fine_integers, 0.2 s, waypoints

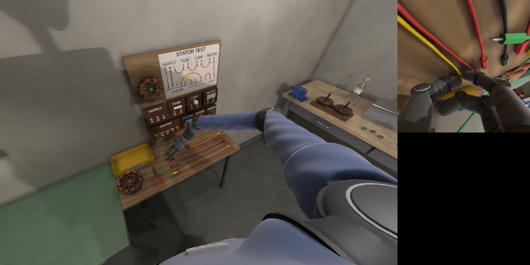R 821 -35 26, -1 71 -71, -92 27 29, 0, tips 0 -15 171, 15 5 172, -15 -25 119. Base. Head -20 45. Camera 135 -34 931, 66 -23 -72, -34 -94 0
82149,-3524,2561,-14154,21465,8985,0,0,-1522,17141,1517,529,17182,-1517,-2517,11947,0,0,0,-3424,7920

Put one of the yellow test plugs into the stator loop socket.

82160,-3579,2814,-14151,21460,8984,0,0,-84,16371,1517,-1150,16203,-1517,-2530,12001,1,2,3,-3419,7919
